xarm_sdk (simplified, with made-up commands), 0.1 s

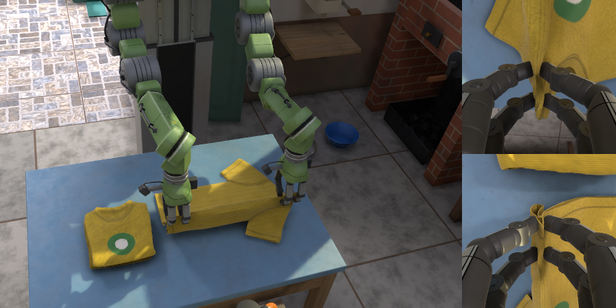R 570 -192 93, 4 0 -100, -100 6 -5, 0, tips 18 -5 147, 18 11 147, -18 10 147, -18 -6 148. L 590 125 92, 5 0 -100, -100 6 -5, 0, tips 18 6 147, 18 -10 147, -18 -7 148, -18 10 147. Base. Camera 1344 -433 1096, -65 32 -68, 37 93 8
right.set_servo_cartesian([570.0, -191.8, 92.7, -177.4, 0.0, -93.6])
right.set_gripper_position(0)
right.move_thumb(18.1, -5.3, 146.9)
right.move_index(18.4, 10.6, 147.0)
right.move_middle(-18.4, 10.5, 147.3)
right.move_ring(-18.4, -5.9, 147.7)
left.set_servo_cartesian([589.6, 124.7, 92.3, -177.3, 0.1, -93.7])
left.set_gripper_position(1)
left.move_thumb(18.2, 5.7, 146.8)
left.move_index(18.4, -10.3, 147.0)
left.move_middle(-18.4, -6.7, 147.7)
left.move_ring(-18.4, 10.0, 147.0)
base.move(0.0, 0.0, 0.0)

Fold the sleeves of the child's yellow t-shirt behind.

right.set_servo_cartesian([570.1, -192.4, 99.4, -177.0, -0.2, -93.6])
right.move_thumb(18.3, 27.1, 124.3)
right.move_index(18.4, -34.7, 113.4)
right.move_middle(-18.4, -34.4, 113.6)
right.move_ring(-18.4, 39.8, 110.9)
left.set_servo_cartesian([590.3, 125.4, 99.6, -177.4, 0.1, -93.7])
left.set_gripper_position(0)
left.move_thumb(18.3, -26.5, 124.3)
left.move_index(18.4, 33.7, 114.2)
left.move_middle(-18.4, 38.2, 111.8)
left.move_ring(-18.4, -33.8, 114.2)
base.move(0.1, 0.1, 0.0)
